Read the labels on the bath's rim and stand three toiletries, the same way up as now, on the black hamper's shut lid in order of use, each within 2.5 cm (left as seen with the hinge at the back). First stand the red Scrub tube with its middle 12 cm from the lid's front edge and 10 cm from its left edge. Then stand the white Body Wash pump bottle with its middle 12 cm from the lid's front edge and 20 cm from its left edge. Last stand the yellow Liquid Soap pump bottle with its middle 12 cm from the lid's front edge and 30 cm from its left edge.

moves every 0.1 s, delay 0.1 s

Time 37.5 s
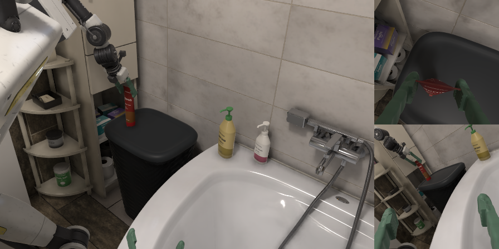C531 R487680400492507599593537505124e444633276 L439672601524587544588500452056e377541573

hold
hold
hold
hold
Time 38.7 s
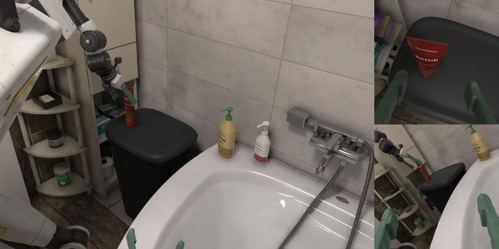C531 R487680400492507599593537505124e444633276 L439675584527586544586500448090e380544575

L547520476502507499500
L549517477502507498500
L549514477503507498500
L549511475503507498500
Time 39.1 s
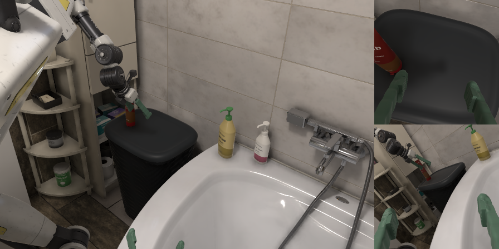C531 R487680400492507599593537505124e444633276 L458683573533584544580500440090e390563579

L549508473503507497500
L548504469502507497500
L546501467502507498500e535538492
L544499465502506498500e539536489
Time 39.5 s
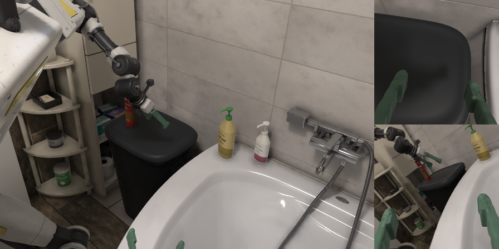C531 R487680400492507599593537505124e444633276 L479687561540581543573500432090e402582578

L544497465503506498500e541535487
L543496465502506498500
L544494466502505498500
L545493467502505498500
